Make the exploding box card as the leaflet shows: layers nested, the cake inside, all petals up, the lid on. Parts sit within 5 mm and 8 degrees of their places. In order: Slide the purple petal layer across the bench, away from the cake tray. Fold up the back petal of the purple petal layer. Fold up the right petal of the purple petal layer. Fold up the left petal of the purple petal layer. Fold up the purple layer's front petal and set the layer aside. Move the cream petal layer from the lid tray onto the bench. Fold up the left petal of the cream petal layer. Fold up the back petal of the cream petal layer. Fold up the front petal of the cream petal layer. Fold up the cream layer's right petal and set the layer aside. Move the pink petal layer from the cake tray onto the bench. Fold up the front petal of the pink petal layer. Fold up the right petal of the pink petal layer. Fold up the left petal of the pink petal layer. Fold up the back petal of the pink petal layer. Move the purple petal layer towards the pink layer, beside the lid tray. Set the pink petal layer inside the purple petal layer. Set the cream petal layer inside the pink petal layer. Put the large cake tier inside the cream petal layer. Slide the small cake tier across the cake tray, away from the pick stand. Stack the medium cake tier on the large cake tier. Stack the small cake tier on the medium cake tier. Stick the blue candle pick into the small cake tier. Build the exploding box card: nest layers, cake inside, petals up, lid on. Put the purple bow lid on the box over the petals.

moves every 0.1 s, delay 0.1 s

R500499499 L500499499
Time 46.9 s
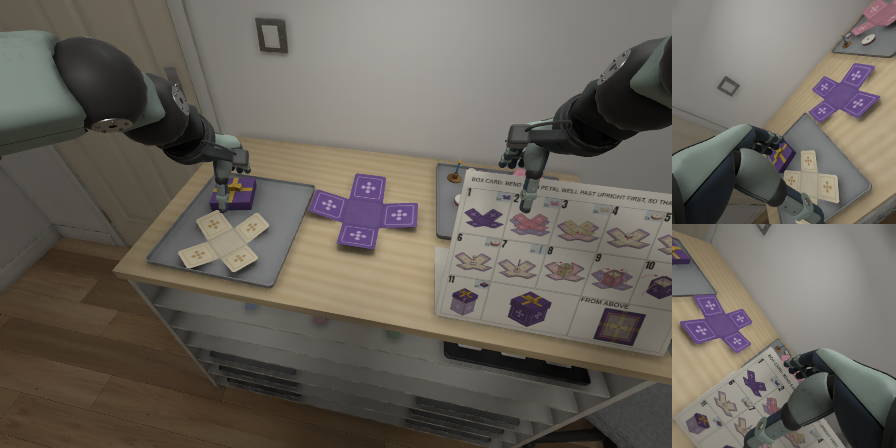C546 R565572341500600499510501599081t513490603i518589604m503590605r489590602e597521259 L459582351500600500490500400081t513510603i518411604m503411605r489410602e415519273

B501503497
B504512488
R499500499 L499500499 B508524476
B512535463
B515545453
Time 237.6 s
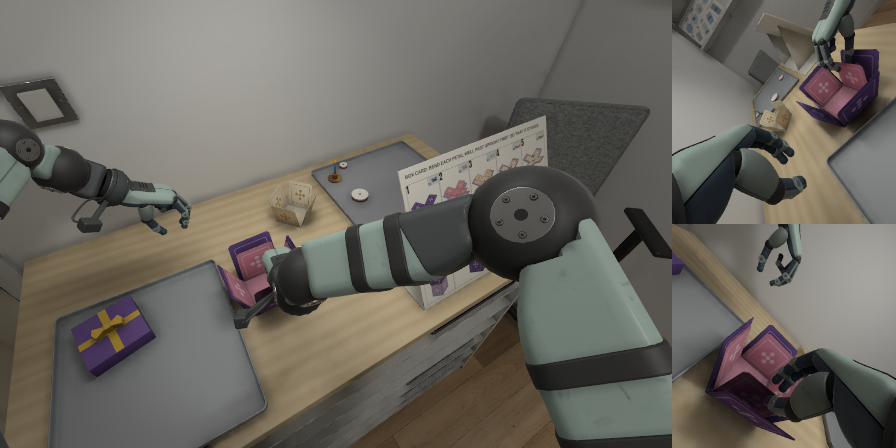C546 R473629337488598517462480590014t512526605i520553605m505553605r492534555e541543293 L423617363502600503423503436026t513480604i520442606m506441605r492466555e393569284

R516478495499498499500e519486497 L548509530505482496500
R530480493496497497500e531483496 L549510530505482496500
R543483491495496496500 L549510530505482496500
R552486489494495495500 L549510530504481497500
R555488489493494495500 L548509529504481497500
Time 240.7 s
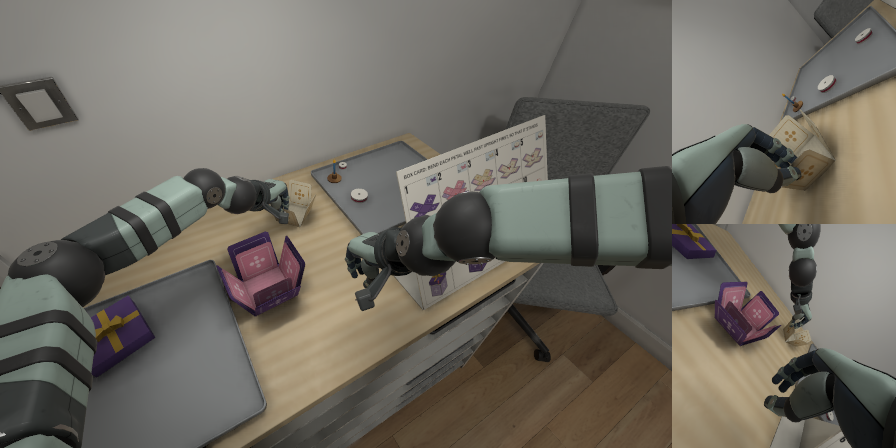C546 R513615330499600499447501585014t512526605i520553605m505553605r492534555e580530282 L466636394506598521474521406000t513468604i520458605m505457605r492466554e416582305

Lt501490497i498506498m500505498
Lr500500498
Lr500500498
L500499498r500500498
hold
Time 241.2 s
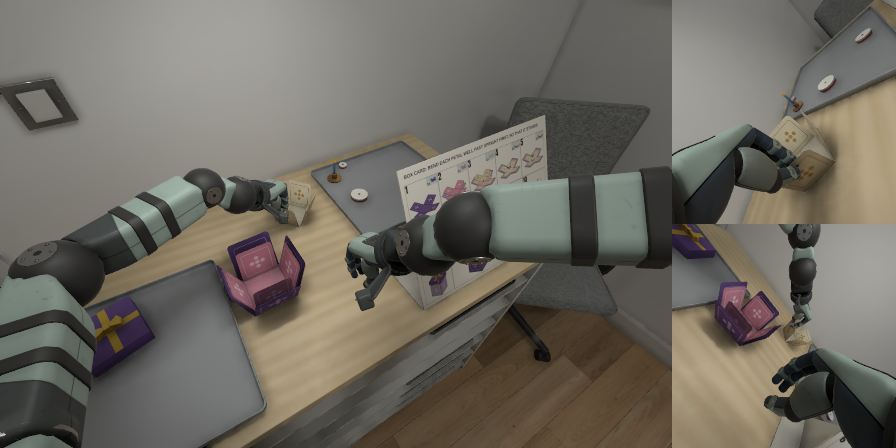C546 R513615330499600499447501585014t512526605i520553605m505553605r492534555e580530282 L466636394506598521474521406000t513467604i519458605m506457605r492466551e416582305

Lt501490496r500499498
L500499499
hold
Lr500499498
hold
L500495498
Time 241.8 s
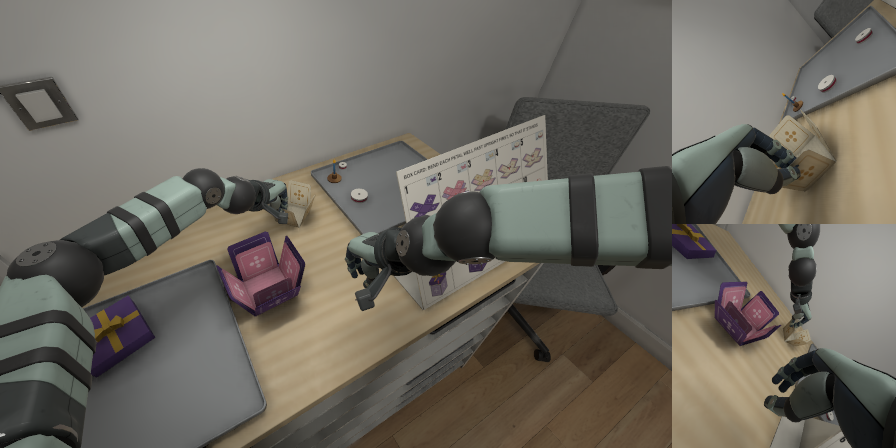C546 R513615330499600499447501585014t512526605i520553605m505553605r492534555e580530282 L466636394506598521474521406000t513467604i519458605m506457605r492465548e416582305

L500489498
L499478494500501500500
L498468487501504500500
L494462476501509500500e477487489
L490460464501514499500e469489480
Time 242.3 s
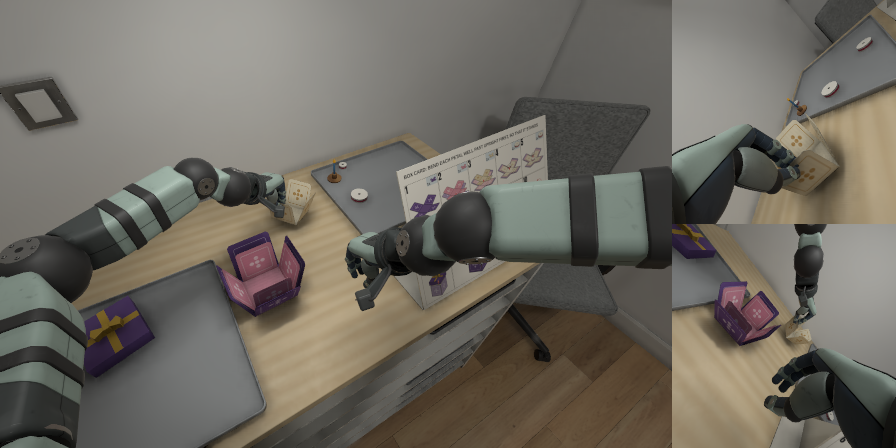C546 R513615329499600499447501585014t512526605i520553605m505553605r492534555e580530282 L465626391507597521471522407000t513467604i519458605m506457605r492465547e410576301

L486459455501517499500
L485459450502518499500
L486462448502519499500
L486466447501520499500
L485476445501521499500
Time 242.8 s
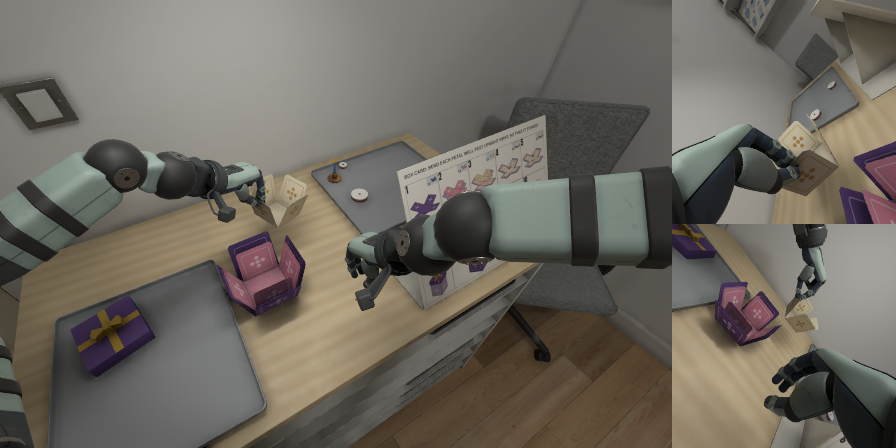C546 R513615330500600499447501585014t512526605i520553605m505553605r492534555e581530283 L459606368515597521444526421000t513467604i519458605m506457605r492465547e393570285

L484487443501522498500
L485497448501520498500
L489501459500515498500
L495502475500510499500
L499501489
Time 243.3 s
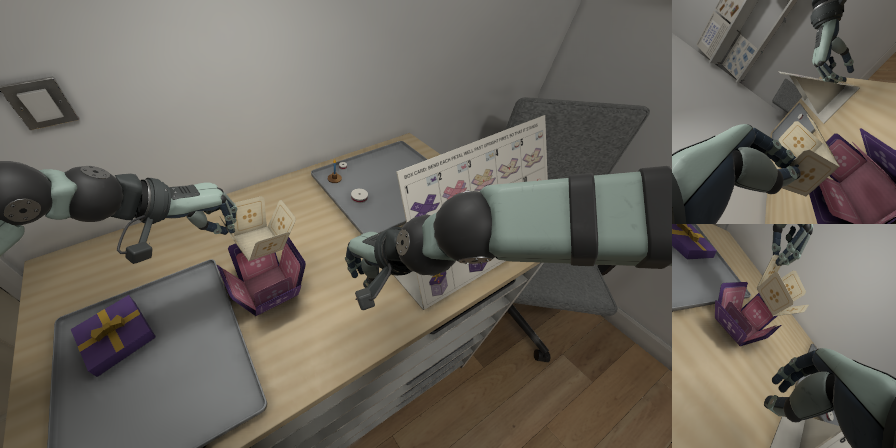C546 R513615330500600499447501585014t512526605i520553605m505553605r492534555e581530283 L453602343524596517423529443000t513467604i519458605m506457605r492465547e383571268

hold
hold
hold
L500506498500500498500
L500514497500500497500
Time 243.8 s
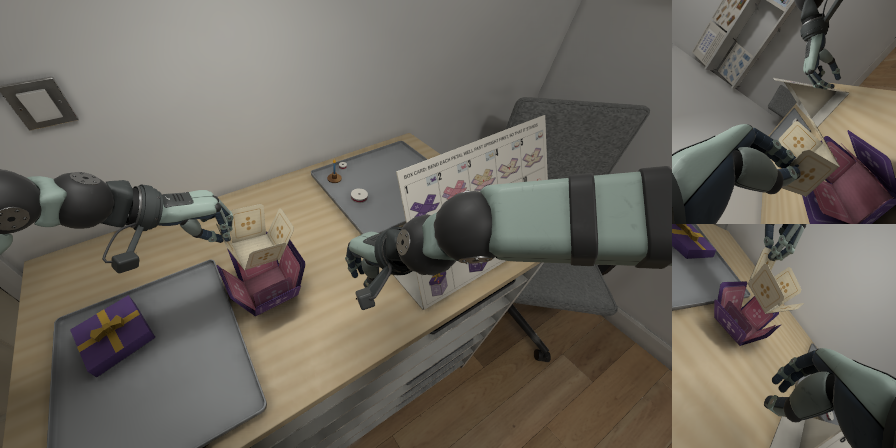C546 R513615330499600499447501585014t512526605i520553605m505553605r492534555e581530283 L452602342524596516422529445000t513467604i519458605m506457605r492465547e382572266

L500524498500500496500
L501530498500499496500
L501533499
L502533499500500500500
L503532500499500503500
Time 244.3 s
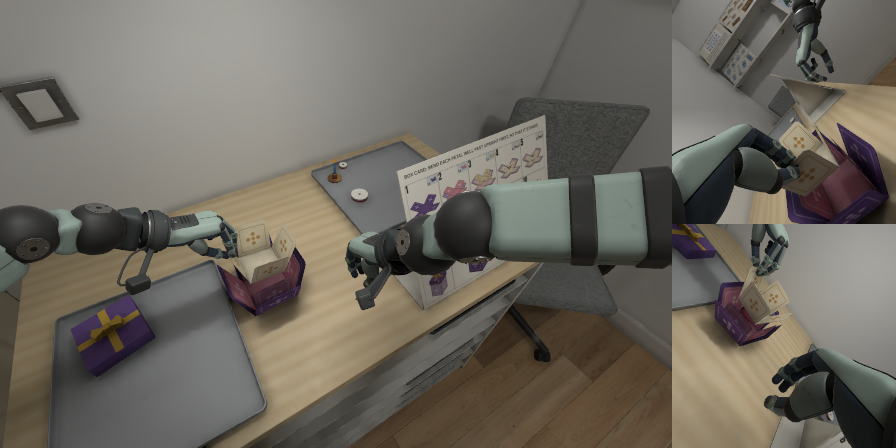C546 R513615330500600499447501585014t512526605i520553605m505553605r492534555e581530283 L452616342529594516424533444000t513467604i519458605m506457605r492465547e381575264

L505530501497500504500
L504527501498500504500e505508511
L502524500499500503500e504509508
L501519499499500502500
L501514499498500503500
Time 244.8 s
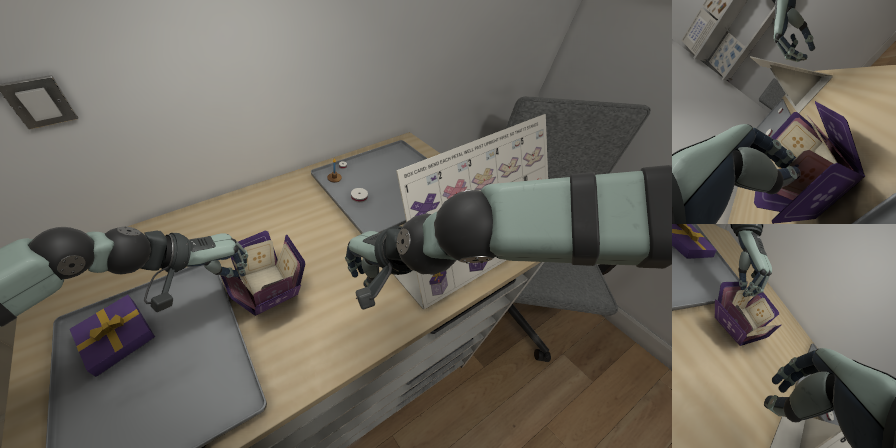C546 R513615330499600499447501585014t512526605i520553605m505553605r492534555e581530283 L453631342524596512422527443000t513467604i519458605m506457605r492465547e383578268

L502510499498500503500
L503505500499500503500
L503502499499500502500
hold
hold
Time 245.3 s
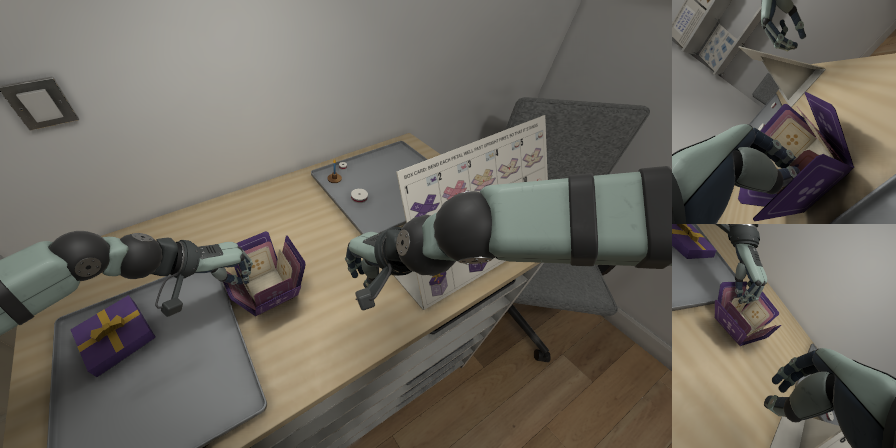C546 R513615330499600499447501585014t512526605i520553605m505553605r492534555e581530283 L454635342520597510421522443000t512467604i519458605m506457605r492465547e384579270

L500499499
Lt501493498i499504498m499503498r500499500
Lt500498499i500501499m500501499r500499500
Lt500501500i500499500m500499500r500501500
Lr500501500
Lt500501500i500499500m500499500
Li500499500m500499500
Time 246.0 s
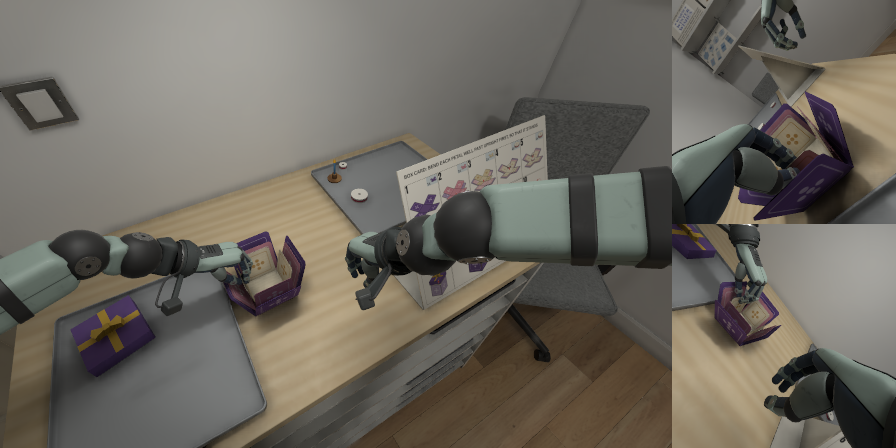C546 R513615330499600499447501585014t512526605i520553605m505553605r492534555e581530283 L454635342520597510421522443000t512469604i520457605m506456605r492465547e384579270

Lt500503500i500497500m500497500
Lt500507500i500492500m500492500r500501502
Lt500506500i500491500m500492500r500501504
Lt500504500r500501505
Lt501500500r500501505
Lr500500505
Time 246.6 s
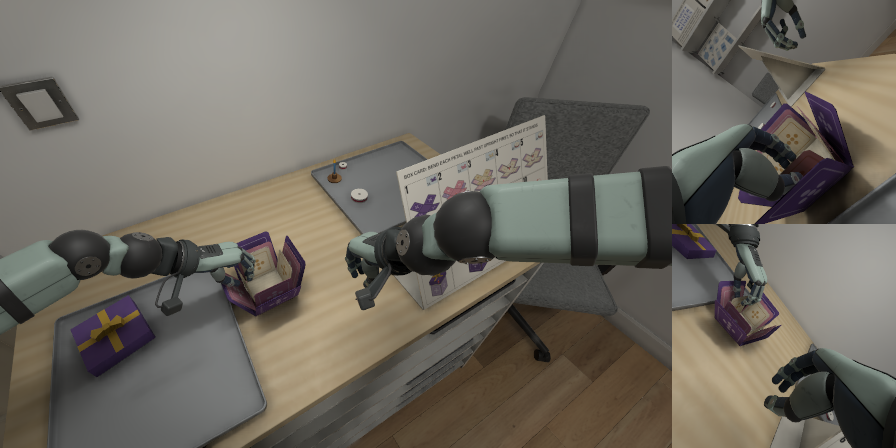C546 R513615330500600499447501585014t512526605i520553605m505553605r492534555e581530283 L454635342520597510421522443015t512475604i520448605m506448605r492466551e384579270

Lt500499500
hold
hold
L501497499
R501500499 L500493498
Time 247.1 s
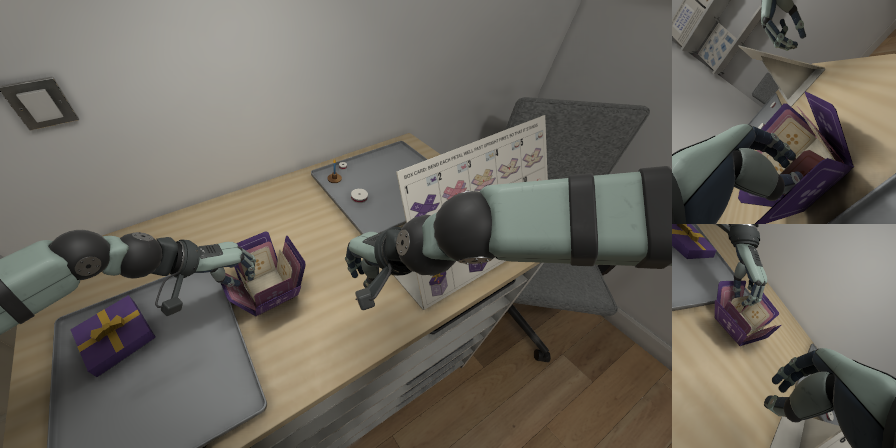C546 R513615330500600499447501585014t512526605i520553605m505553605r492534555e581530283 L454635342520597510421522442015t512474604i520447605m506447605r492466555e384579270

L500487498
R500499497 L500482498
R494497489500498500500 L500477500500499501500
R487494478500496500500 L501475504500498501500
R480490463501493500500 L507479516500494503500
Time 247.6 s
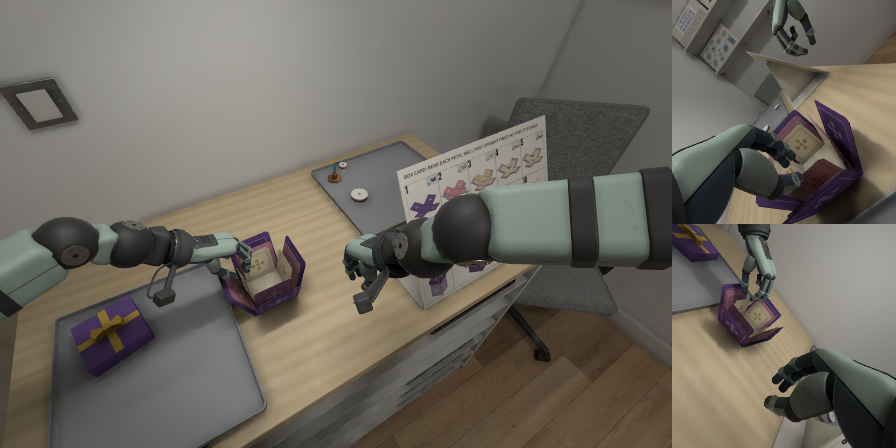C546 R509614324500600499444501583014t512526605i520553605m505553605r492534555e579529282 L453625344519598510422521441015t512474604i520447605m506447605r492466555e383576270

R476487454501492500500 L514485529499489504500
R483490460500493500500 L520492542498484506500
R491494471 L523497550498482507500e537497550
R498497484500498500500 L525500554499481508500e543498550
L525504553498481508500
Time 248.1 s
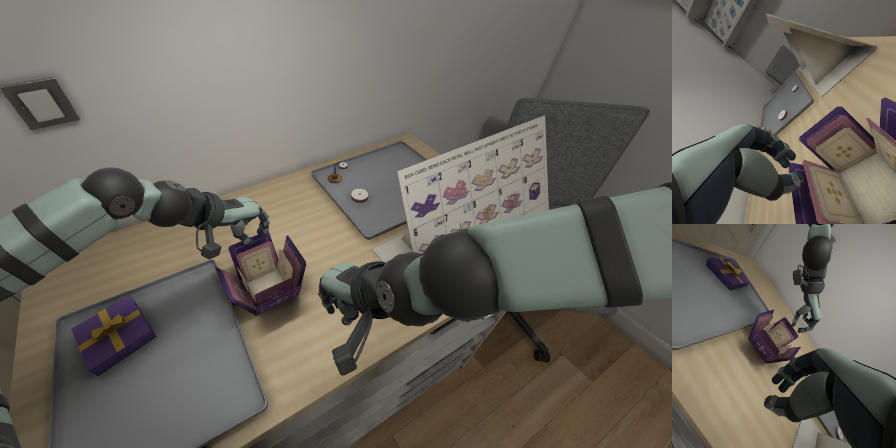C546 R503610309500600500437500578014t512526605i520553605m505553605r492534555e575522277 L463623368505599510441511420015t512474604i520447605m506447605r492466555e398574291

L523511550498482507500
L521519549498482507500
L520525547498483507500
L519527543498485506500
L515523532498488504500
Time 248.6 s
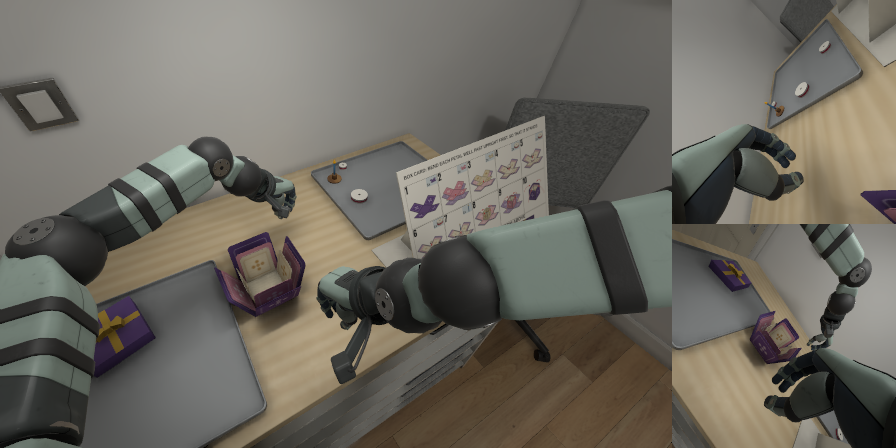C546 R503610309500600500437500578014t512526605i520553605m505553605r492534555e575522277 L471632390493600505464502407015t512474604i520447605m506447605r492466555e428574310

L509516521499492503500
L504508510500496502500
R499499498
hold
hold
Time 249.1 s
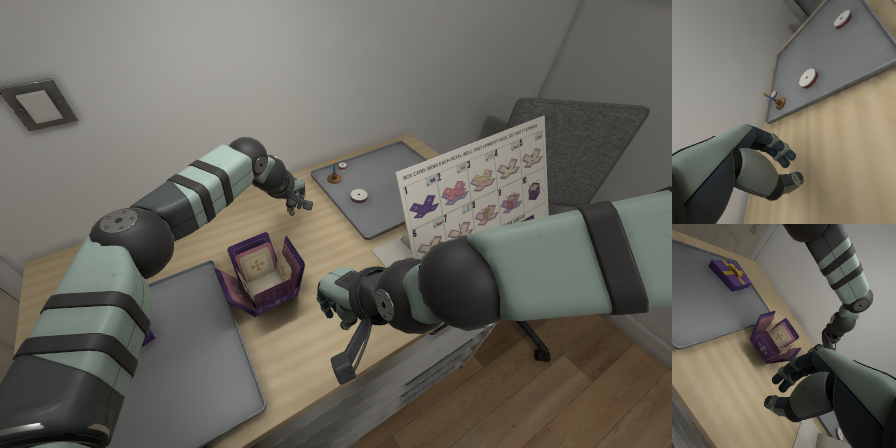C546 R503610308500600500437500578014t512526605i520553605m505553605r492534555e574522277 L473637396489599503471500404015t512474604i520447605m506447605r492466555e439575313

hold
hold
B502498500
B507490502
B514479504
